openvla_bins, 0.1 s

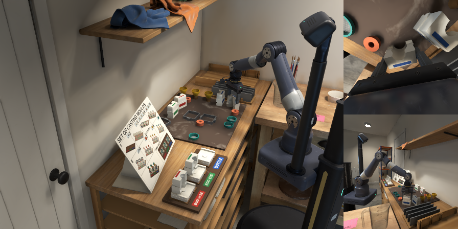R 392 -97 2114, 1 86 51, -50 -43 75, 74. Base. Camera 1050, -1 -87 -50

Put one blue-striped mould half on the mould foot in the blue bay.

128 125 126 128 128 128 148 128 128 128
